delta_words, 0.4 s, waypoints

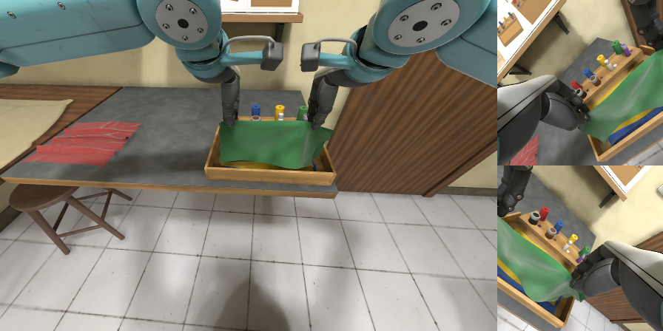R 139 192 310, 0 100 3, 6 -3 100, 0, tips 16 40 124, 22 54 125, 4 53 124. L -38 191 322, 0 100 3, -6 3 -100, 0, tips 16 -40 124, 21 -54 125, 4 -53 124. Base. Head 4 46. Camera 352, 0 72 69, 100 0 0

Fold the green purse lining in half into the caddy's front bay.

R down 25 away 10 tipnear 4t501501501i500498499m500500500 L down 25 away 10 tipnear 3t501499500i500502499m500500500 B500500500 E500500
